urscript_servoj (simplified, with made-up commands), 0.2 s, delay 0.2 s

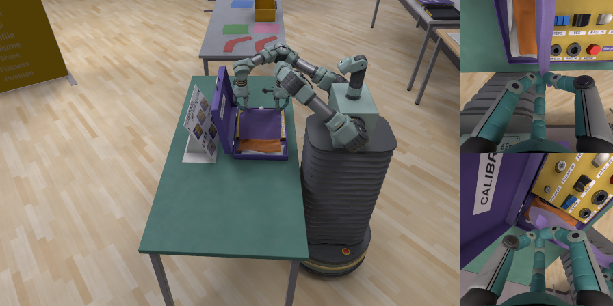R joints 115 26 -108 78 -101 108 16, 563 -160 260, 0 0 -100, -100 2 0, 0, tips 0 -1 146, 12 7 140, -1 8 147. L joints 129 -11 -106 91 -74 84 3, 353 -149 260, 0 0 -100, 48 -88 0, 9, tips 0 21 142, 4 8 146, -5 6 146. Torso joints 332. Base. Camera 477 1470 1354, 8 -75 -66, -100 -7 -4
right: servoj([2.0114, 0.4476, -1.8823, 1.3629, -1.7660, 1.8808, 0.2725])
right: rq_move(255)
right: set_thumb([0.000, -0.001, 0.146])
right: set_index([0.012, 0.007, 0.140])
right: set_middle([-0.001, 0.008, 0.147])
left: servoj([2.2556, -0.1895, -1.8451, 1.5880, -1.2863, 1.4614, 0.0570])
left: rq_move(238)
left: set_thumb([0.000, 0.021, 0.142])
left: set_index([0.004, 0.008, 0.146])
left: set_middle([-0.005, 0.006, 0.146])
set_torso([0.332])
set_base([0.000, 0.000, 0.0000])

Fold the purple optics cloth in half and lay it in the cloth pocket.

right: servoj([1.9721, 0.4685, -1.8807, 1.3981, -1.7818, 1.8383, 0.3091])
right: rq_move(200)
right: set_thumb([0.000, 0.028, 0.124])
right: set_index([-0.006, -0.003, 0.129])
right: set_middle([0.031, -0.017, 0.112])
left: servoj([2.2186, -0.2061, -1.8662, 1.6077, -1.3086, 1.4113, 0.1057])
left: rq_move(187)
left: set_thumb([0.000, 0.005, 0.134])
left: set_index([-0.033, 0.019, 0.112])
left: set_middle([0.033, 0.019, 0.111])
set_base([0.000, 0.000, -0.0004])
